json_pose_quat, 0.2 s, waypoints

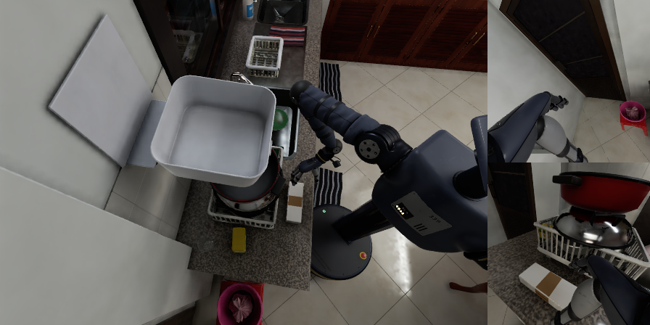R 161 -335 981, 33 38 -86, 83 -55 8, 96, tips 15 -10 124, 21 103 125, 4 104 125, -12 104 122, -28 103 103. L 536 225 1661, 0 0 -100, -100 0 0, 96, tips 15 12 123, 21 -106 124, 4 -106 125, -13 -107 122, -28 -104 102. Camera 603 -151 2105, -21 -36 -91, -81 58 -4
{"right": {"position": [0.161, -0.335, 0.981], "rotation": [0.088, -0.844, -0.469, -0.246], "gripper": 0.096, "thumb": [0.015, -0.010, 0.124], "index": [0.021, 0.103, 0.125], "middle": [0.004, 0.104, 0.125], "ring": [-0.012, 0.104, 0.122], "little": [-0.028, 0.103, 0.103]}, "left": {"position": [0.536, 0.225, 1.661], "rotation": [0.001, 0.707, -0.707, 0.000], "gripper": 0.096, "thumb": [0.015, 0.012, 0.123], "index": [0.021, -0.106, 0.124], "middle": [0.004, -0.106, 0.125], "ring": [-0.013, -0.107, 0.122], "little": [-0.028, -0.104, 0.102]}}

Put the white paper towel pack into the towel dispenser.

{"right": {"position": [0.157, -0.361, 0.967], "rotation": [0.045, -0.886, -0.404, -0.224]}, "left": {"position": [0.537, 0.225, 1.661]}}
